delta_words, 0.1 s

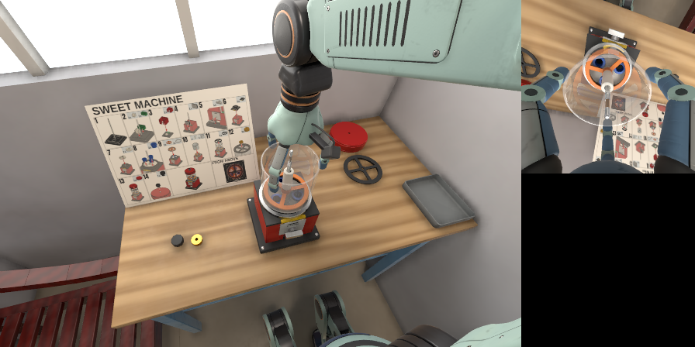R 60 364 313, 0 100 0, -100 0 1, 118, tips 0 -68 147, 58 33 147, -58 32 147. Base. Camera 619, 0 79 62, 100 0 0

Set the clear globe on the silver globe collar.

R right 1 down 5 close 15t500509501i489493501m511493501 B500500500
